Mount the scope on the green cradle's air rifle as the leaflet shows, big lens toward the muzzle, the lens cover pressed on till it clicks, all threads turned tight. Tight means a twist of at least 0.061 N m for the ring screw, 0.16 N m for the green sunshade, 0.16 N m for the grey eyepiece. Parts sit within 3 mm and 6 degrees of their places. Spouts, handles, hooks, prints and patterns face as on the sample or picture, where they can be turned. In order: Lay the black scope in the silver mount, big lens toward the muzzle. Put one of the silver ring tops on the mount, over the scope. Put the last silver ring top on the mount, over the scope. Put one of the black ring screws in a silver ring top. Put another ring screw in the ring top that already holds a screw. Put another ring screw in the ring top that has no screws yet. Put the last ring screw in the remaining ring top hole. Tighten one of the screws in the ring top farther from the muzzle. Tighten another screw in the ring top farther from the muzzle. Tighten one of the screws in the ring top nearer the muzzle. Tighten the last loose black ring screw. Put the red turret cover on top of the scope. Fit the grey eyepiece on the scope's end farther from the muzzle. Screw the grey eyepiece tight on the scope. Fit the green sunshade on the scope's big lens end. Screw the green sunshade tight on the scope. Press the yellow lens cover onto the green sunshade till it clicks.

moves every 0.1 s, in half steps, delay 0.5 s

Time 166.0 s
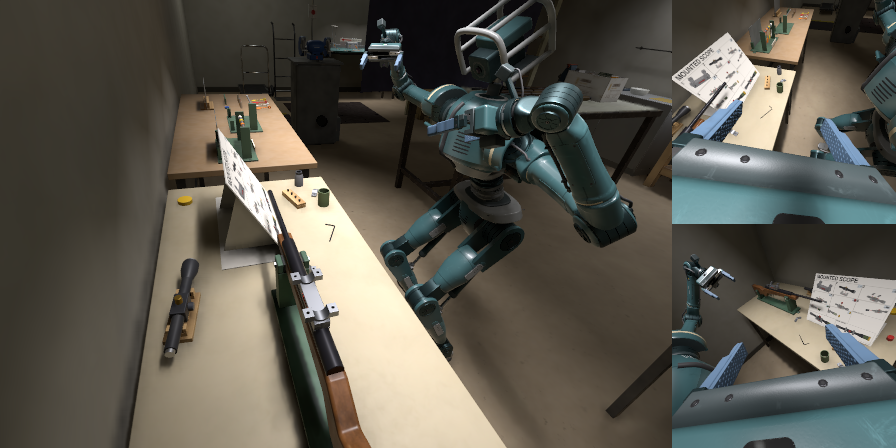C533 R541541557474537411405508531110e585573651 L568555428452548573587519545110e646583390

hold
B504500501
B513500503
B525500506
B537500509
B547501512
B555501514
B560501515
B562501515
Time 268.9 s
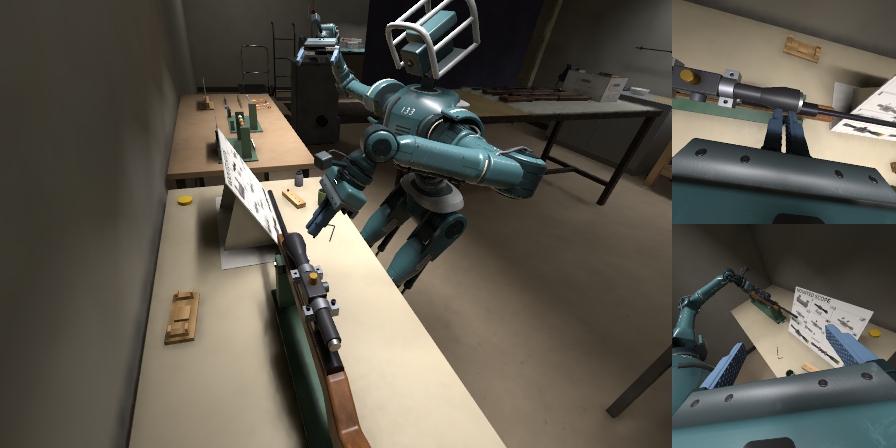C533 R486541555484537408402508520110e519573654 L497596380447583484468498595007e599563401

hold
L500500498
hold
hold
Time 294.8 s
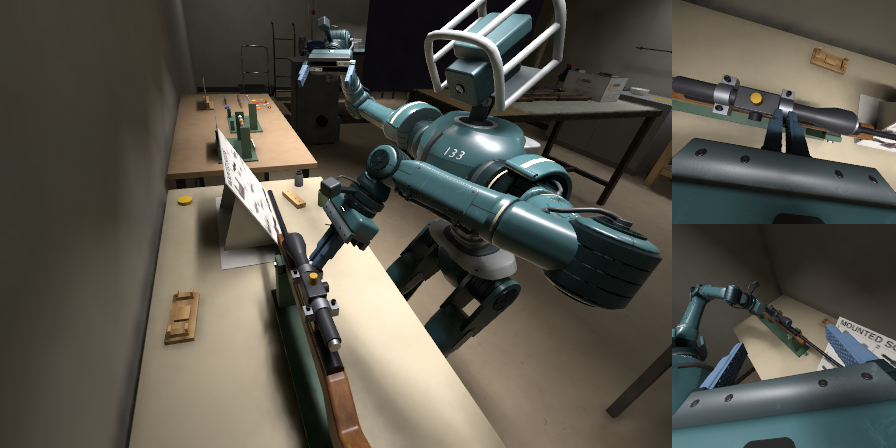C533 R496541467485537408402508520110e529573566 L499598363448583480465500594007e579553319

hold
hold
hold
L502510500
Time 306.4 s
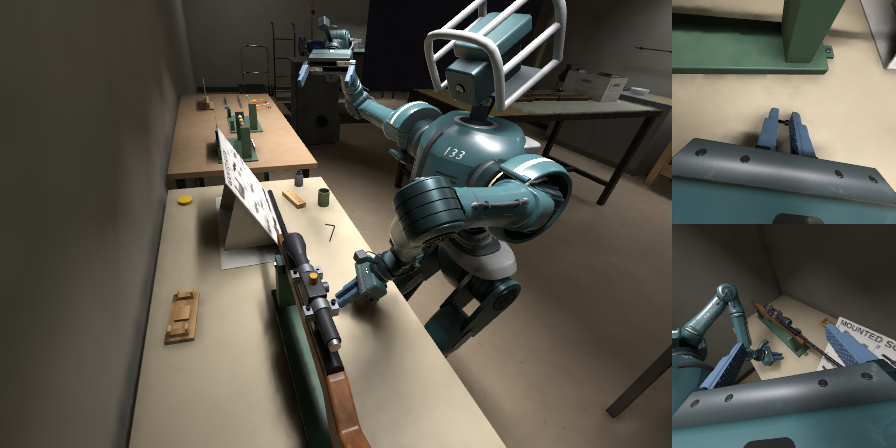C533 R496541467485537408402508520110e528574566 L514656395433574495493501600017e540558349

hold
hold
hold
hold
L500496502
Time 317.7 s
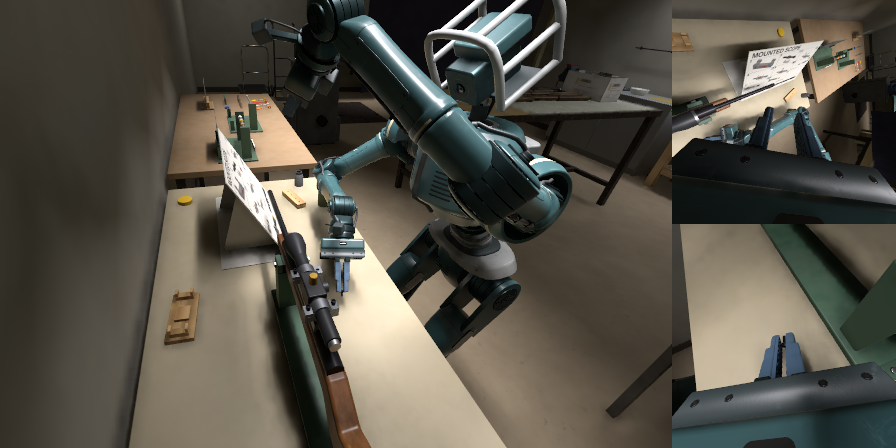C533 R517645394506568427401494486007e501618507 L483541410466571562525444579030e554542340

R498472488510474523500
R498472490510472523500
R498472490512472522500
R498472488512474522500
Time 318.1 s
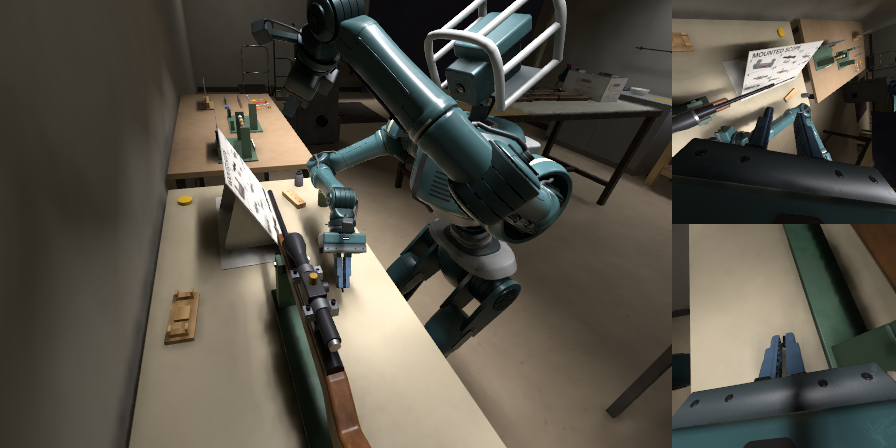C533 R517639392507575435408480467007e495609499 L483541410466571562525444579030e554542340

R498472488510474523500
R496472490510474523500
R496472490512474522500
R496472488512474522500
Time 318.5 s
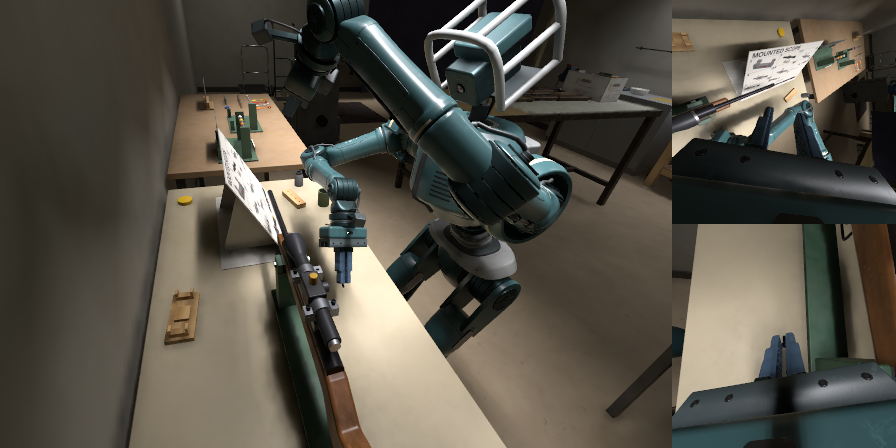C533 R517633389506582442422468446007e492599491 L483541410466571562525444579030e554542340

R496472488510474523500
R496472488510474523500
R496472488510474523500
R496472488510474523500
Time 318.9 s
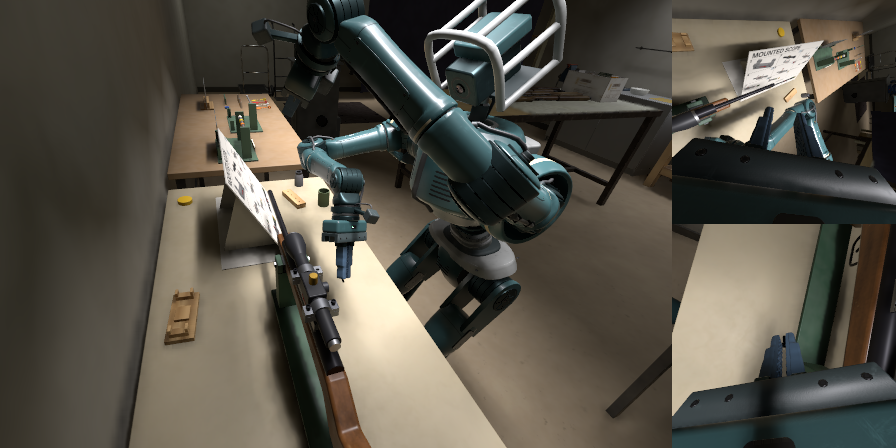C533 R516627387502587450441461429007e490590484 L483541410466571562525444579030e554542340

R494470489512474524500
R496470488512472524500
R496470487510472523500
R496470487510474523500
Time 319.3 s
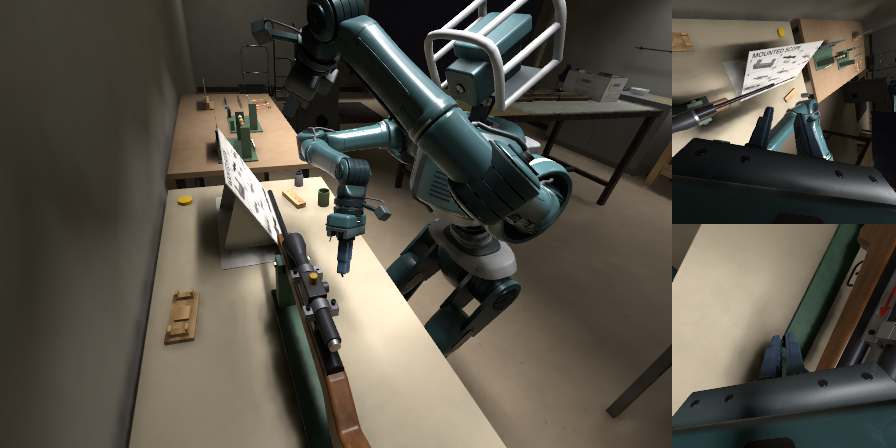C533 R515621384496590457464459416007e491581477 L483541410466571562525444579030e554542340

R496470487510474523500
R496470487510474523500
R496470487510474523500
R496470487510474523500
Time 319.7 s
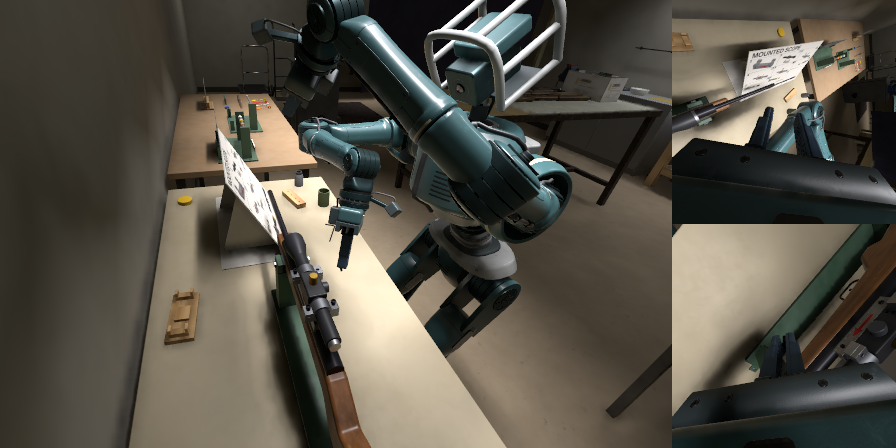C533 R514614382487592463491462408007e492573470 L483541410466571562525444579030e554542340

R496470487510474523500
R496472487510474525500
R495472485510474525500
R495470485510474523500
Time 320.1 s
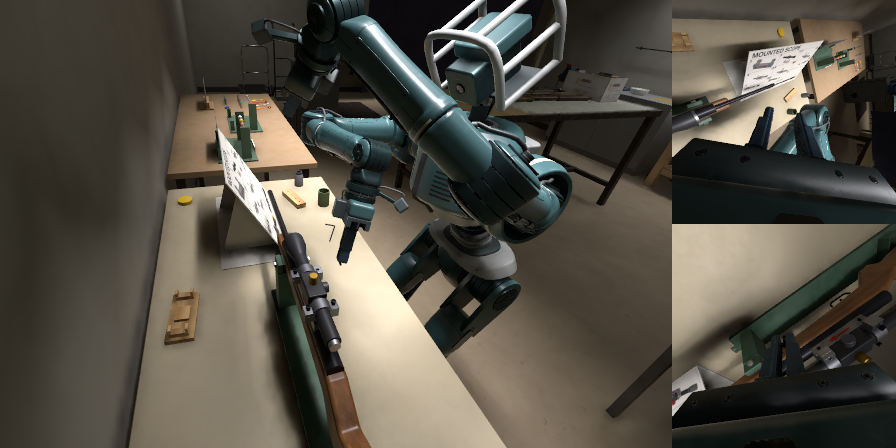C533 R513608379478592467516470406007e495565465 L483541410466571562525444579030e554542340

R496472487510476521500
R498478488509480517500
R498482490506484513500
R499488492504490510500
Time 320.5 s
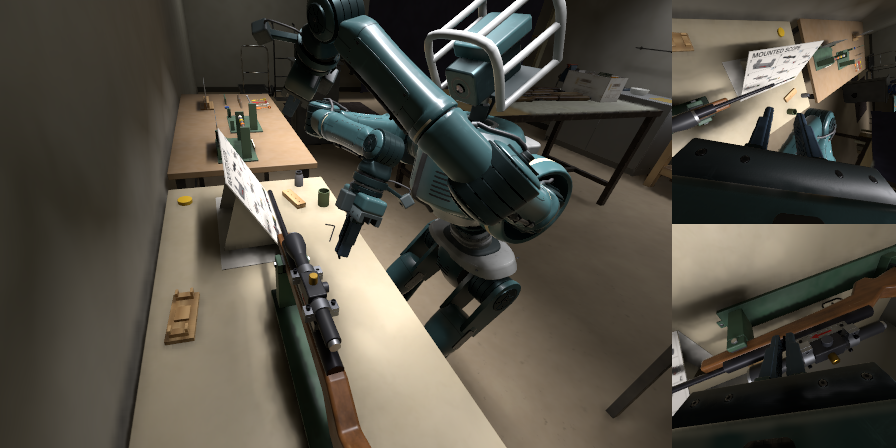C533 R512601376468589468539482410007e499558461 L483541410466571562525444579030e554542340

R499492496501494506500
hold
hold
hold
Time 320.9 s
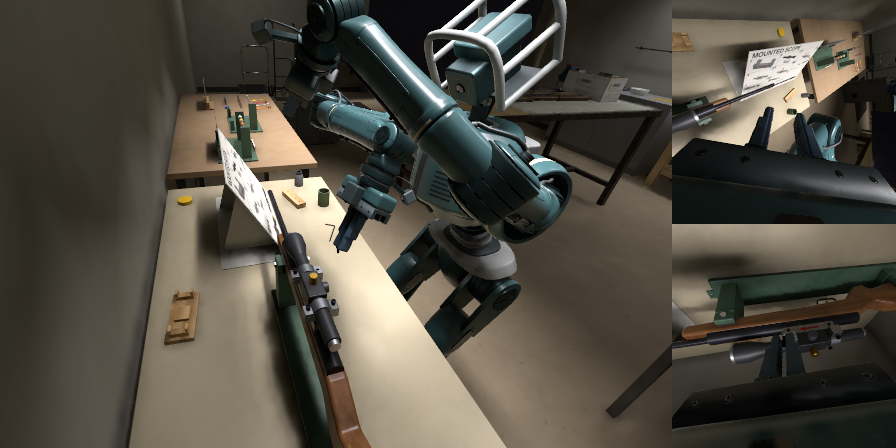C533 R511596373460586468556495417007e502553458 L483541410466571562525444579030e554542340

hold
hold
R493502497
R486506490
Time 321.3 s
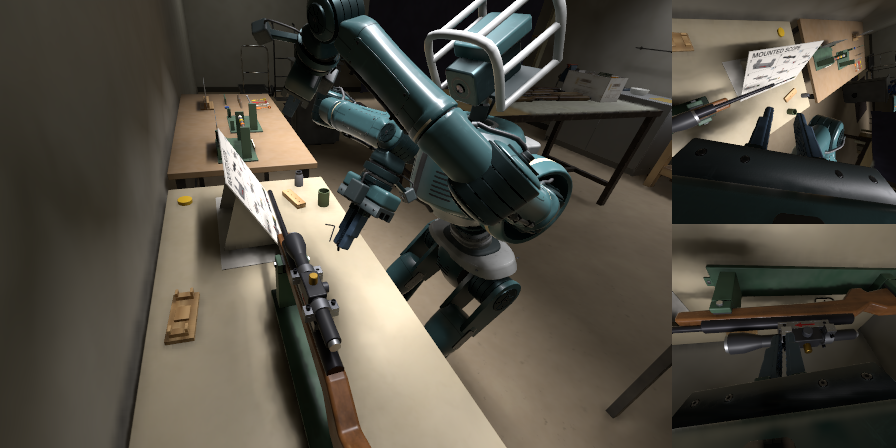C533 R511594372458585467559498420007e502552458 L483541410466571562525444579030e554542340

R479510483502498502500
R472512478
R470514477
R472514478498498502500 L498500500
R481514485
R491514493 L500500500
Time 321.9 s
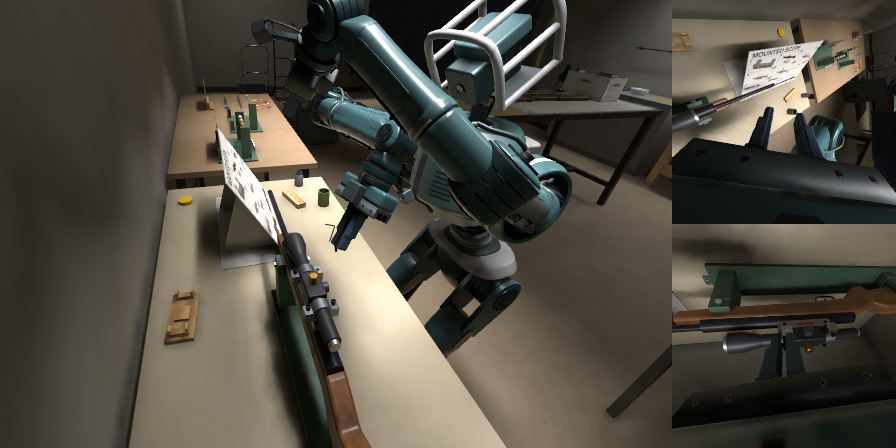C533 R509595371458585468559498420007e502553457 L483541410466571562525444579030e554542340

R495510497500500500500
R498506498
hold
hold
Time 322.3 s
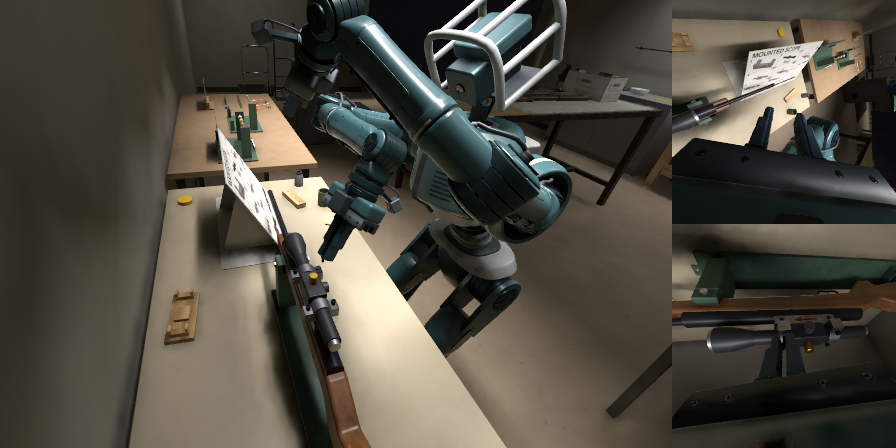C533 R503598366458585467561500420007e503556455 L482541410466571562525444579030e554542340

hold
R502502500
R502504500502500498500
R502504500
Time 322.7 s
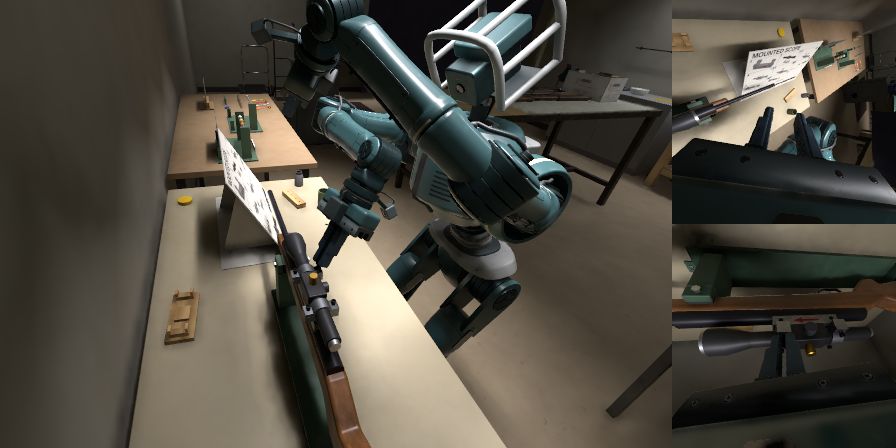C533 R502600365458585467561499420007e503557455 L482541410466571562525444579030e554542340

R500504500
R500506502
R500506502
R500504500
hold
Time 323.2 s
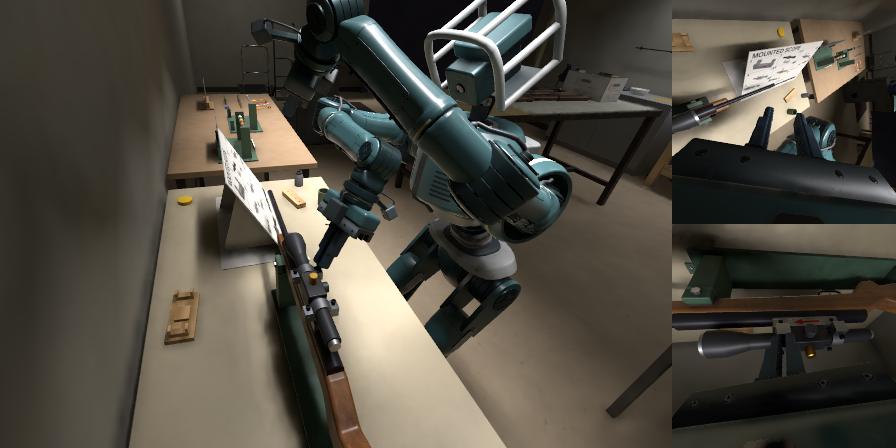C533 R502601365459585468561499420007e503557455 L482541410466571562525444579030e554542340

hold
R500502500
R500504500
R500506500
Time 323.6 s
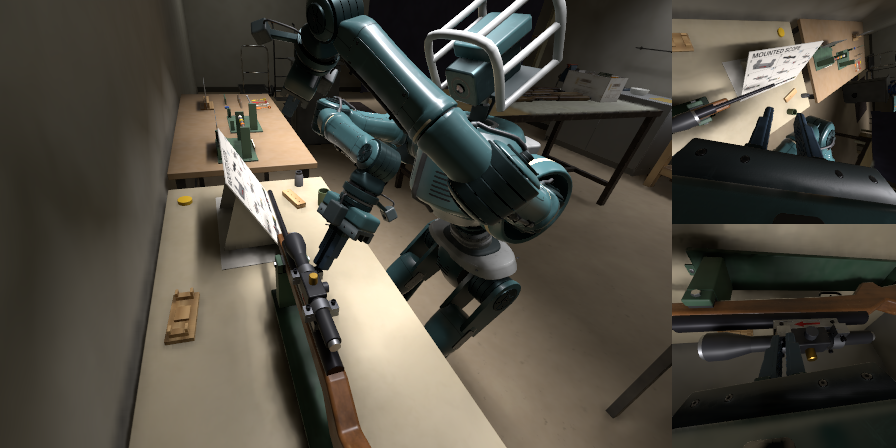C533 R502602365459585468561499420007e503557455 L482541410466571562525444579030e554542340

hold
hold
R498506500500500500510
R498506500500500500506
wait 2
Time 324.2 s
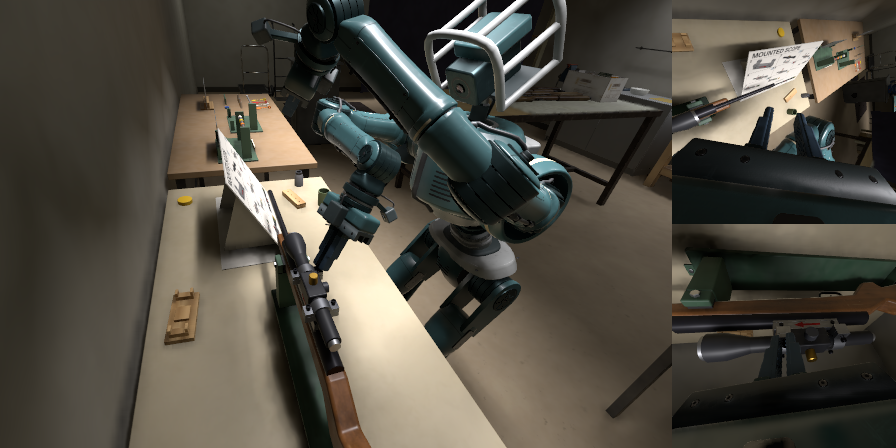C533 R502602365458585468561499420007e503557455 L483541410466571562525444579030e554542340

R498506500
hold
hold
R500500500
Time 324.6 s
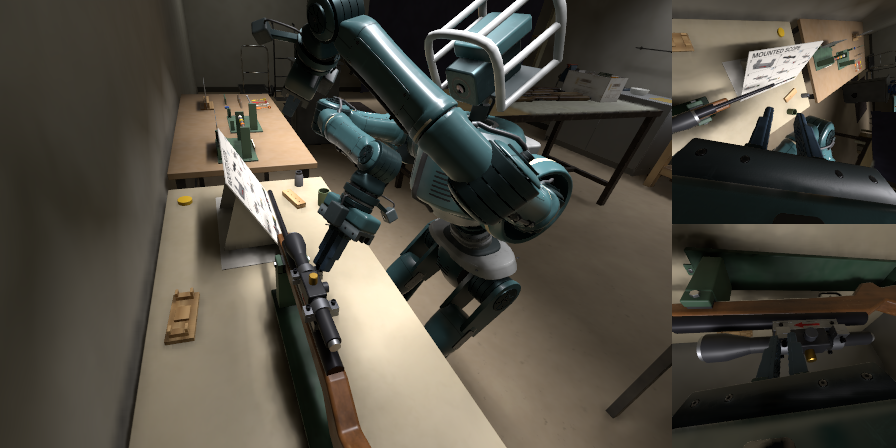C533 R502602365458585468561500421013e503558455 L483541410466571562525444579030e554542340

R502490502
R505476505500502498500
R508464511500502498517
R505464517495506495500
R500472524492512489500
R495482533490518486500
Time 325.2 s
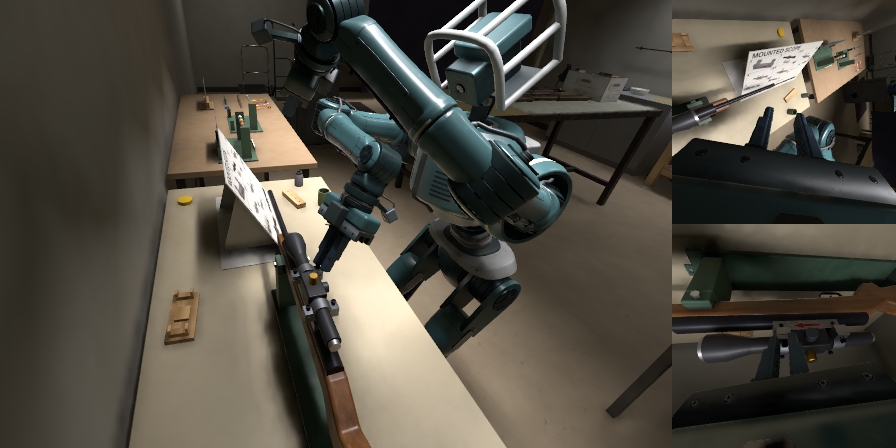C533 R503602365458585468561500420013e503557455 L482541410466571562525444579030e554542340

R492492538485524482500
R488496540483526481500
R488498540483526481500
R488498540485528480500
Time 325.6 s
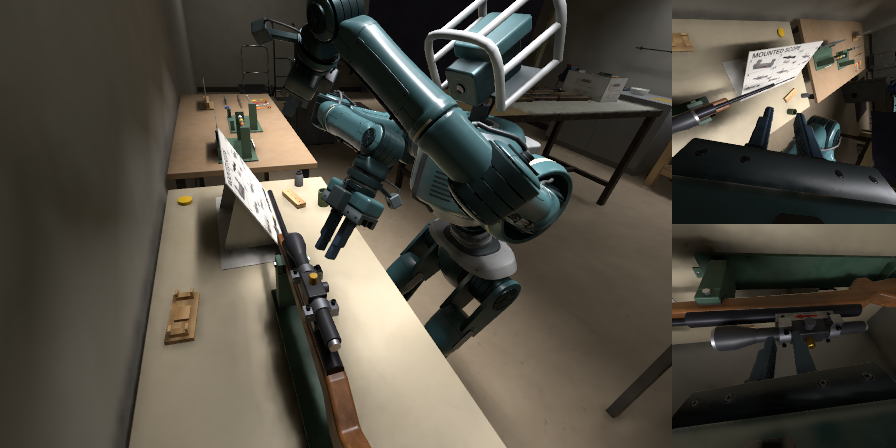C533 R504594369461586467556494417030e501554458 L482541410466571562525444579030e554542340

R488494540485528480500
R488494540483528481500
R488494540483526481500
R488494540483526481500
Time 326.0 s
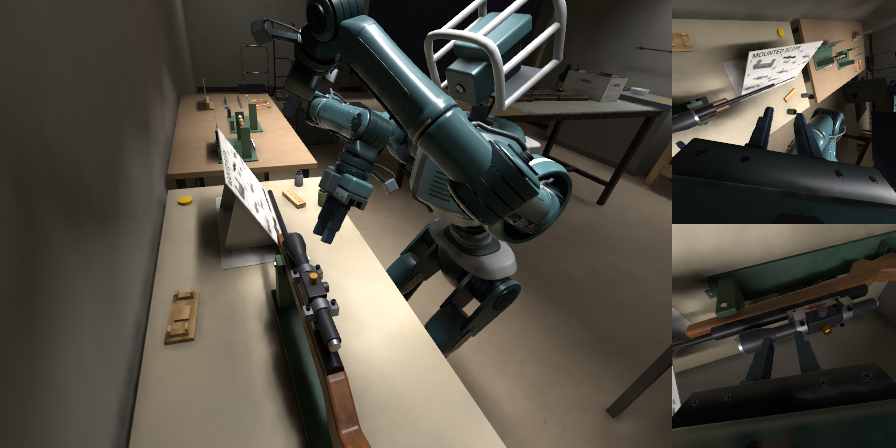C533 R501593378466587463538477410030e495556468 L482541410466571562525444579030e554542340

R488494540483528481500
R488494540483528481500
R488492540483526483500
R486492541483526483500
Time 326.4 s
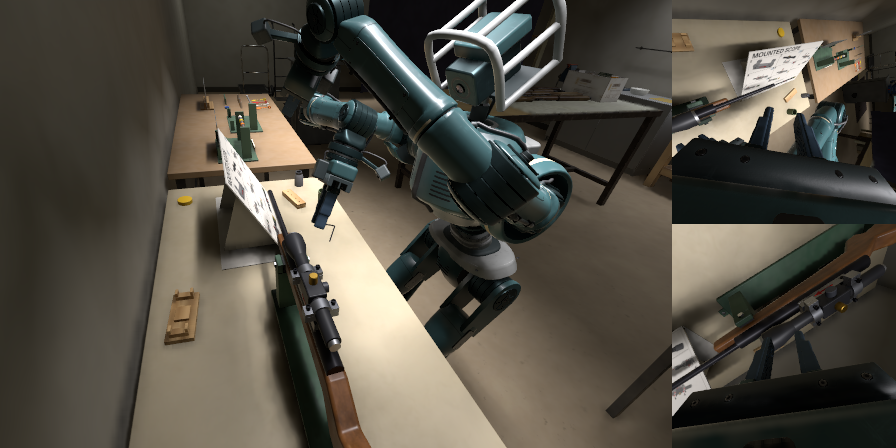C533 R499592387471586459513461409030e491559480 L482541410466571562525444579030e554542340

R486492541481528483500 L500502498500500500496
R486494541481528483500 L503508493498498500500
R486494539481528483500 L508516485496496499496
R486494539481526483500 L513528467493492495496
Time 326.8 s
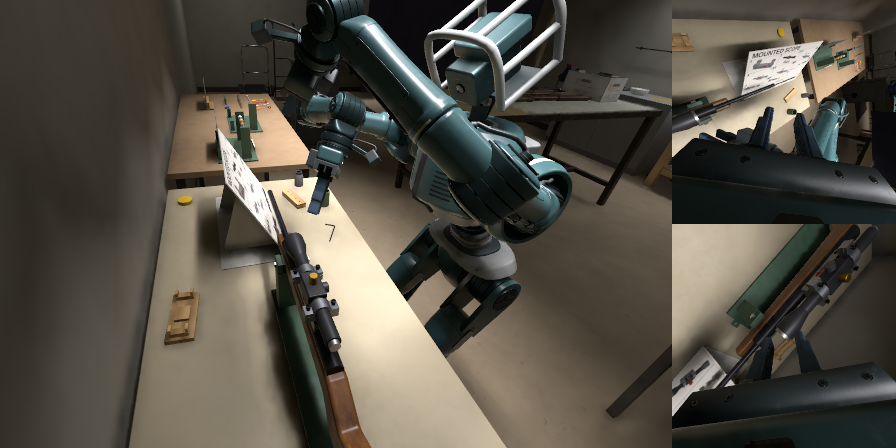C533 R496590396474584453488449415030e489563491 L482541410466571562525444579030e554542340

R486494539481526483500 L516544451489488492496
R484494539481526481500 L522556436484486488496
R484494539481526483500 L526564427482484487495
R482494537481528483500 L530568422481482485500e543510465
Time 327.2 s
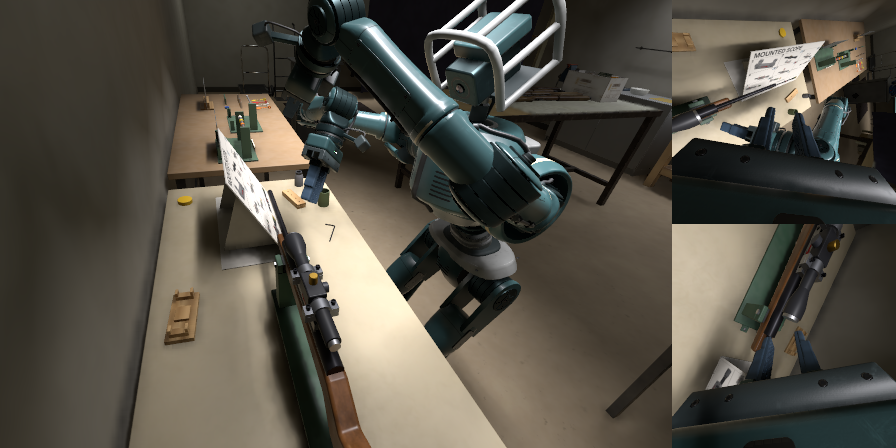C533 R493588405475580446463440429030e488567504 L483543409465572560524445580024e555542339

R482494537481526483500 L530568422481482483500e541508469
R485494535483524485500 L531566420481482481500
R486496529486520486500 L532564422481482481500
R489498520490514491500 L531564420481482481500
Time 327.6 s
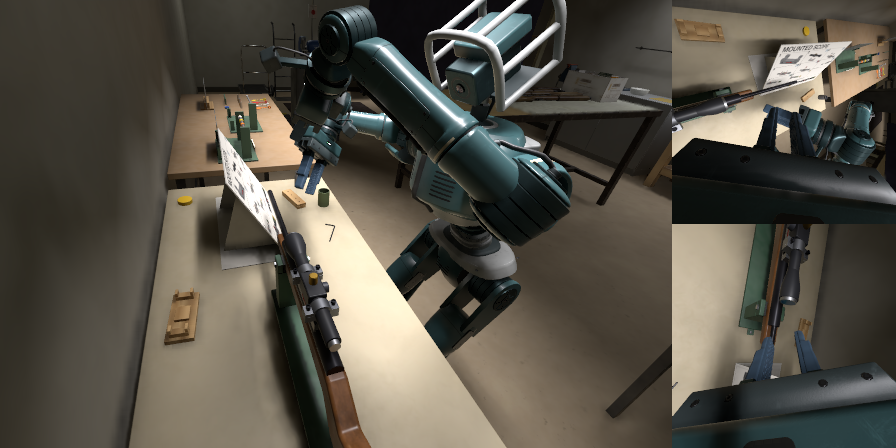C533 R490587414474575439442437448030e490572516 L488555395465581548511453587015e562545331

R494498513493508495500 L531564420480484479500
R497498505 L533564419480484479500
R498500500500502500500 L533562419480484479500
L532556426482486479500
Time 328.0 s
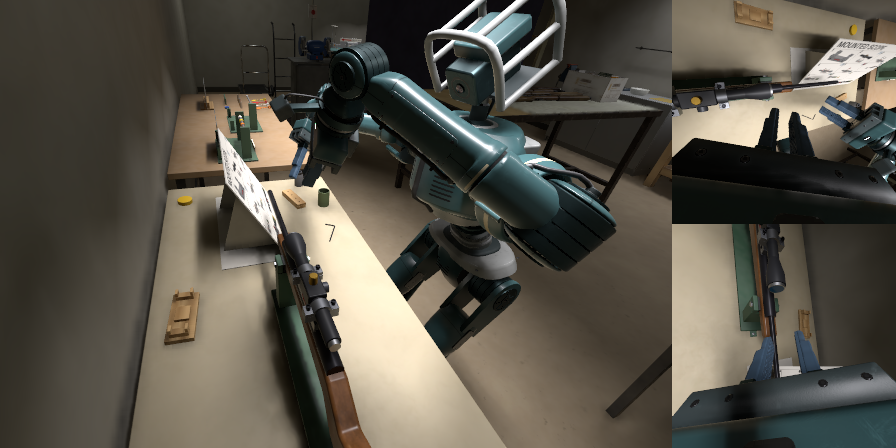C533 R486586421471570435426440468030e493575526 L495569378472591531493466594015e570548325

L530548434485488480500
L525538443487490484500e515504493
L521530454490492487500
L515520467492496491500
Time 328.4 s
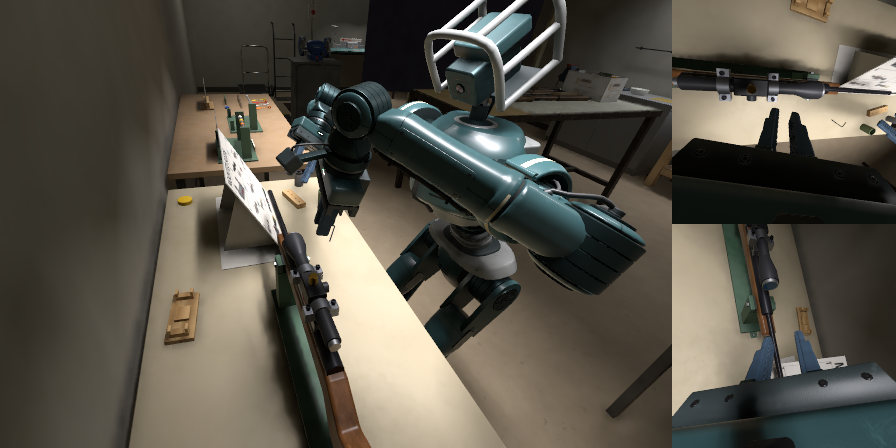C533 R485585423470569434424441473030e494576528 L503584360484598514476482595015e576552321

L511514478493498493500
L506508487495498497500
L503504493498498498500
hold
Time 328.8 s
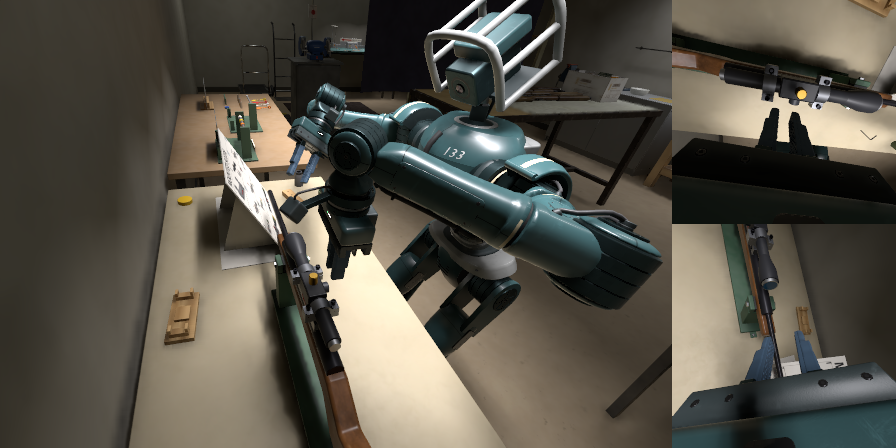C533 R485585423469569434424441473030e494576528 L509592347495600504467495594015e580554319

hold
hold
L500500500
hold
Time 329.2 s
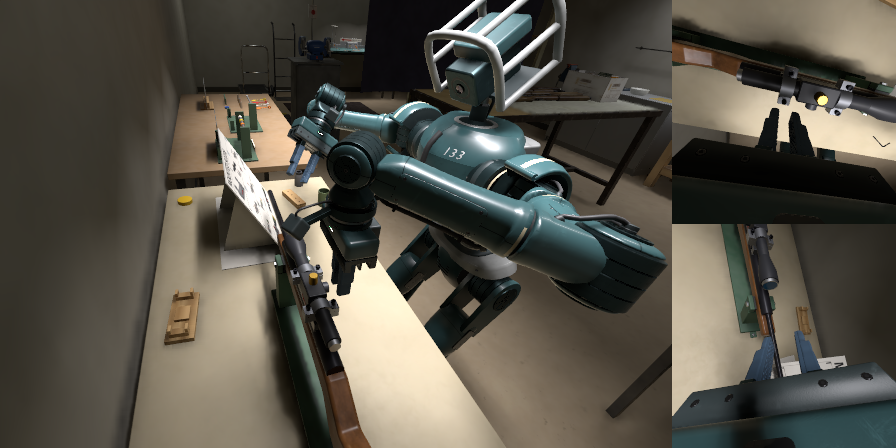C533 R485585423469569434424441473030e494576528 L511595344499600501466499594015e580555318

hold
L498506500500500500497
L498514498500502498497
L498524498
L496530499
L498530498
L498524498
L498516500
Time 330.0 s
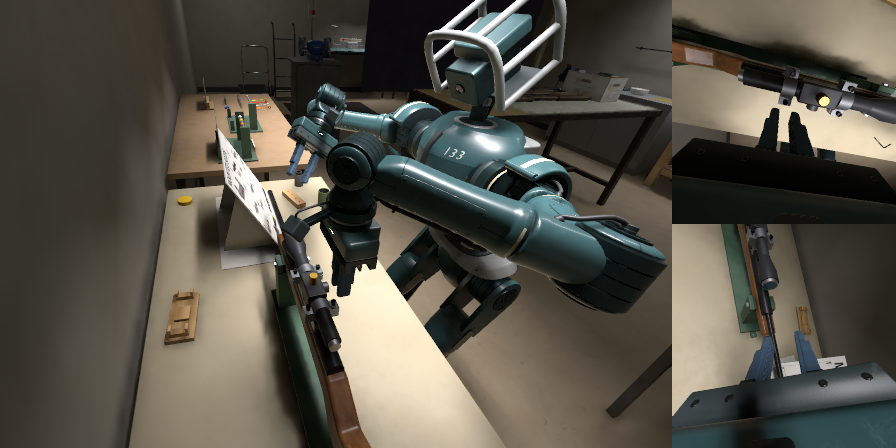C533 R485585423469569434424441473030e494576528 L510596344499600500466499594012e580555318

L500508500
L500504500
hold
hold
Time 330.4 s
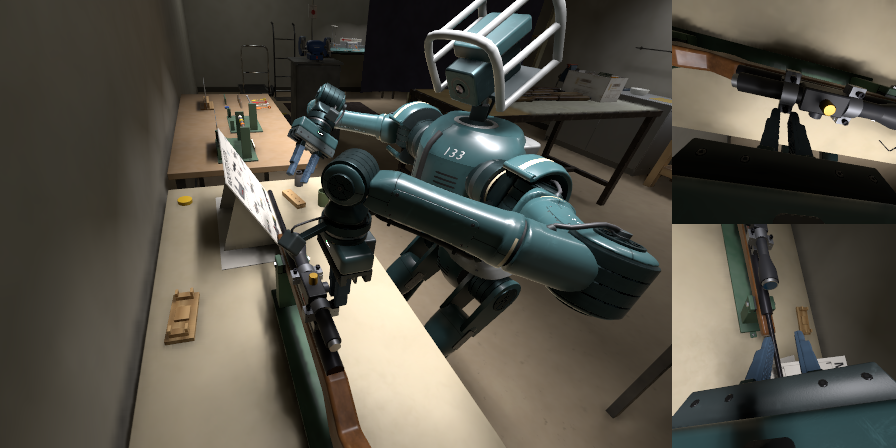C533 R485585423469569434424441473030e494576528 L510602343500600500467500594012e580558318

L500496500500484498500
L500490502500468498500
L498490502500464500500
L498496502500464502500
L498500502500462500500
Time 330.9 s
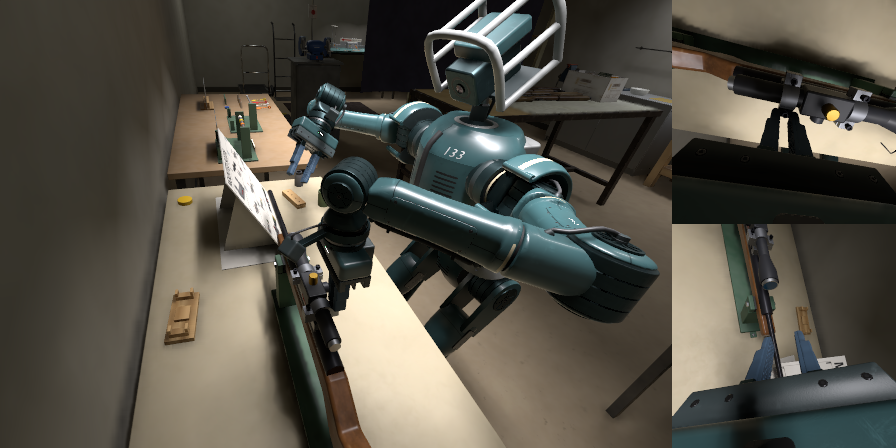C533 R485585423469569434424441473030e494576528 L510603343500600500467500594012e580558318

L500500500500472500488
L502498498500526500500e502498500
L503500495500582500500
L503500493498606500500
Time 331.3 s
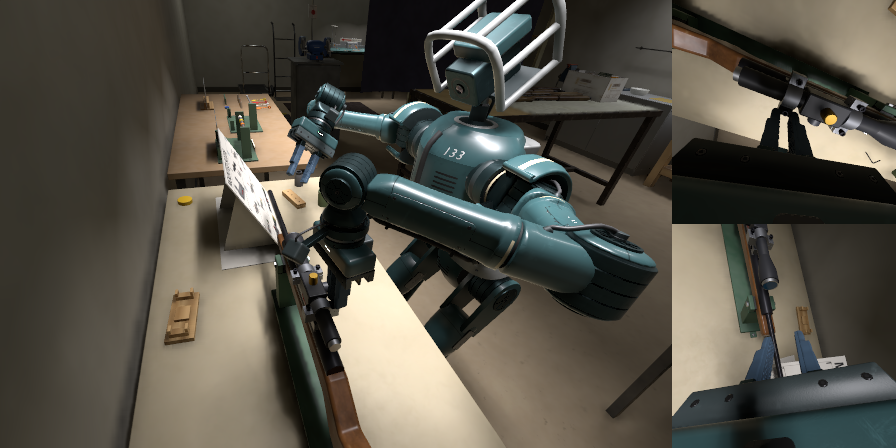C533 R485585423469569434424441473030e494576528 L509602344500600500446500584012e579557318

L501500494498608500500e500500500
L501500492500610498500
L499500494500594498510
L502500498498516500505
